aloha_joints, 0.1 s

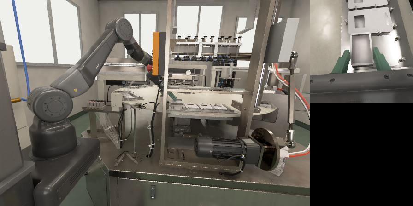R joints 36 52 57 134 -51 77, 593 -479 376, 1 -70 -72, -100 -1 -1, 48. Torso joints 541. Camera -408 -424 574, 97 8 -23, 9 -100 3
[0.621, 0.906, 0.994, 2.341, -0.894, 1.350, 0.44, 0.541]

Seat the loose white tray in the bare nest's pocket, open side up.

[0.621, 0.923, 0.998, 2.329, -0.880, 1.369, 0.42, 0.541]
